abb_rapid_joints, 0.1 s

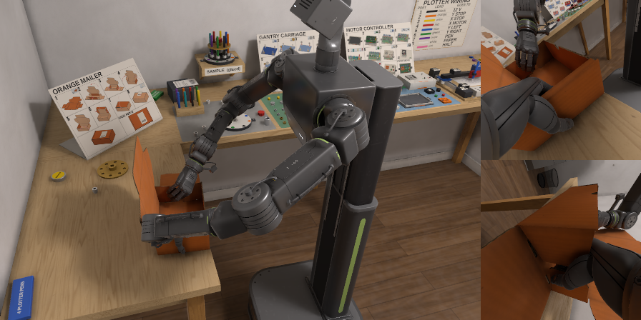R joints 34 41 -67 107 20 -35 -23, 505 -78 875, 67 -10 -74, 14 99 0, 2, tips 11 27 105, 17 40 105, 4 42 104, -11 41 102, -24 41 92. L joints 70 30 -99 59 127 -68 -83, 499 136 866, -22 4 -98, 20 98 0, 24, tips 12 -20 105, 18 -57 105, 4 -56 105, -10 -57 101, -24 -60 92. Torso joints 801. Base. Camera 522 986 1769, -18 -80 -57, -98 22 1
T_ROB_R: MoveAbsJ [33.7,41.5,-67.1,106.8,19.6,-35.0,-22.6], vmax, fine, tool0;
T_ROB_R: g_MoveTo 1.7;
T_ROB_R: Set_thumb [11.3,27.1,105.2];
T_ROB_R: Set_index [17.0,40.5,104.9];
T_ROB_R: Set_middle [4.2,42.3,103.7];
T_ROB_R: Set_ring [-10.9,40.9,101.7];
T_ROB_R: Set_little [-23.5,40.7,91.7];
T_ROB_L: MoveAbsJ [70.1,29.6,-99.3,59.4,126.6,-68.1,-82.5], vmax, fine, tool0;
T_ROB_L: g_MoveTo 23.7;
T_ROB_L: Set_thumb [12.5,-20.3,105.1];
T_ROB_L: Set_index [17.6,-57.2,105.2];
T_ROB_L: Set_middle [3.6,-56.1,104.5];
T_ROB_L: Set_ring [-10.2,-57.0,101.5];
T_ROB_L: Set_little [-23.5,-59.7,91.9];
Set_torso [801.2];
Set_base [0.0,0.0,0.0];

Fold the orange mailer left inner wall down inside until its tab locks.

T_ROB_R: MoveAbsJ [33.9,41.4,-67.2,106.6,19.9,-35.0,-22.8], vmax, fine, tool0;
T_ROB_R: g_MoveTo 4.4;
T_ROB_R: Set_thumb [11.4,26.9,105.2];
T_ROB_R: Set_index [17.0,44.4,105.9];
T_ROB_R: Set_middle [4.2,46.3,104.7];
T_ROB_R: Set_ring [-11.0,43.4,101.6];
T_ROB_R: Set_little [-23.7,43.1,91.8];
T_ROB_L: MoveAbsJ [69.0,27.8,-99.6,55.8,127.0,-69.5,-83.1], vmax, fine, tool0;
T_ROB_L: g_MoveTo 23.4;
T_ROB_L: Set_thumb [11.6,-24.0,104.7];
T_ROB_L: Set_index [17.5,-57.0,105.3];
T_ROB_L: Set_middle [3.6,-63.1,107.5];
T_ROB_L: Set_ring [-12.2,-62.0,103.4];
T_ROB_L: Set_little [-23.1,-59.9,91.9];
Set_torso [800.2];
